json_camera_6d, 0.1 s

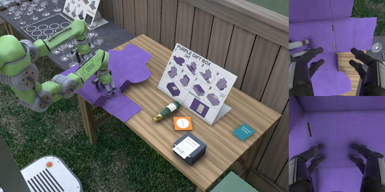R -232 -28 1824, 1 72 69, -73 -47 50, 71, tips 19 -43 145, 18 44 145, -18 43 145, -18 -43 145. L -358 -201 1843, 1 72 69, -66 -51 55, 70, tips 19 43 145, 18 -43 145, -18 -43 145, -18 43 145. Base. Camera 2033, 0 -72 -69
{"right": {"position": [-0.232, -0.028, 1.824], "rotation": [-0.684, 0.510, -0.522, -0.730, -0.471, 0.495], "gripper": 0.071, "thumb": [0.019, -0.043, 0.145], "index": [0.018, 0.044, 0.145], "middle": [-0.018, 0.043, 0.145], "ring": [-0.018, -0.043, 0.145]}, "left": {"position": [-0.358, -0.201, 1.843], "rotation": [-0.753, 0.462, -0.469, -0.658, -0.514, 0.550], "gripper": 0.070, "thumb": [0.019, 0.043, 0.145], "index": [0.018, -0.043, 0.145], "middle": [-0.018, -0.043, 0.145], "ring": [-0.018, 0.043, 0.145]}, "base": [0.000, 0.000, 0.000]}

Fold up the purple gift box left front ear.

{"right": {"position": [-0.233, -0.013, 1.834], "rotation": [-0.687, 0.500, -0.527, -0.727, -0.471, 0.500], "gripper": 0.055, "thumb": [0.018, -0.043, 0.145], "index": [0.018, 0.038, 0.147], "middle": [-0.018, 0.042, 0.145], "ring": [-0.018, -0.036, 0.146]}, "left": {"position": [-0.356, -0.203, 1.846], "rotation": [-0.687, 0.499, -0.528, -0.726, -0.473, 0.499], "gripper": 0.070, "thumb": [0.019, 0.043, 0.145], "index": [0.018, -0.043, 0.146], "middle": [-0.018, -0.043, 0.145], "ring": [-0.018, 0.043, 0.146]}, "base": [0.000, 0.000, 0.000]}
